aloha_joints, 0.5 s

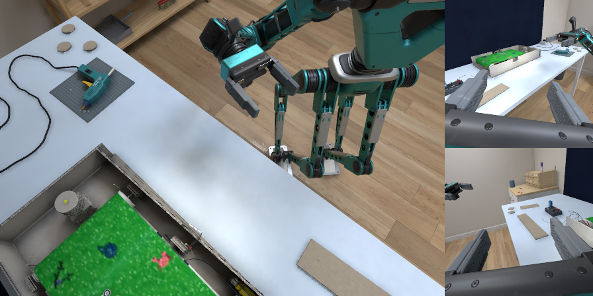R joints -32 18 71 133 -61 73 -51, 276 -379 228, 85 52 -7, 52 -85 5, 94. L joints 34 20 -13 102 -76 76 -60, 458 44 250, 2 -100 -7, -98 0 -22, 94. Torso joints 100. Camera 591 -494 634, -46 1 -89, 6 100 -2
[0.599, 0.356, -0.227, 1.777, -1.323, 1.321, -1.054, 1.00, -0.552, 0.322, 1.242, 2.320, -1.072, 1.278, -0.892, 1.00, 0.100]

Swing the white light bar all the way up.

[0.599, 0.356, -0.227, 1.777, -1.323, 1.321, -1.054, 1.00, -0.554, 0.409, 1.137, 2.276, -1.255, 1.236, -0.922, 0.57, 0.100]
